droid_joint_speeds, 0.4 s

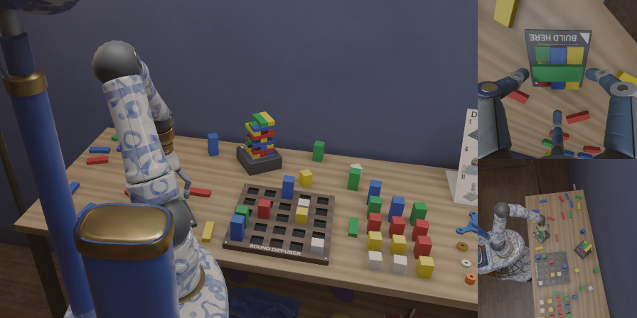R joints -40 27 -33 123 24 37 -95, 427 80 72, -1 0 -100, 6 100 0, 99, tips 0 -58 147, 50 29 147, -50 29 147. Torso joints 524. Base. Camera -674 -199 915, 84 5 -54, 6 -100 0

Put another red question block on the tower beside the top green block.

[-0.11, 0.12, 0.01, -0.38, -0.04, 0.26, 0.00, 0.30, 0.000, 0.000, 0.000, 0.000, 0.000, 0.000, 0.000, 0.000, 0.000, 0.000, 0.000, 0.000, 0.000]
